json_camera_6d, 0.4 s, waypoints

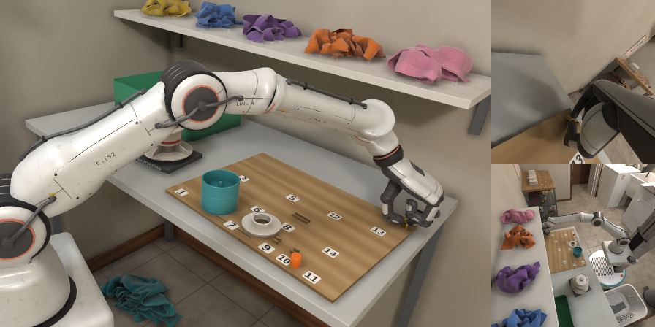R 388 152 1026, -6 89 44, 98 14 -14, 0, tips 24 50 155, 26 81 157, 9 62 97, -14 58 86, -30 58 78. Base. Camera 572, 8 -89 -44
{"arm": {"position": [0.388, 0.152, 1.026], "rotation": [0.189, -0.426, 0.885, 0.980, 0.138, -0.143], "gripper": 0.000, "thumb": [0.024, 0.050, 0.155], "index": [0.026, 0.081, 0.157], "middle": [0.009, 0.062, 0.097], "ring": [-0.014, 0.058, 0.086], "little": [-0.030, 0.058, 0.078]}, "base": [0.000, 0.000, 0.000]}

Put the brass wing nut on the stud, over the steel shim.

{"arm": {"position": [0.385, 0.140, 1.022], "rotation": [0.189, -0.426, 0.885, 0.980, 0.139, -0.143], "gripper": 0.000, "thumb": [0.025, 0.054, 0.154], "index": [0.026, 0.077, 0.156], "middle": [0.009, 0.061, 0.097], "ring": [-0.014, 0.058, 0.086], "little": [-0.030, 0.058, 0.077]}, "base": [0.000, 0.000, 0.000]}
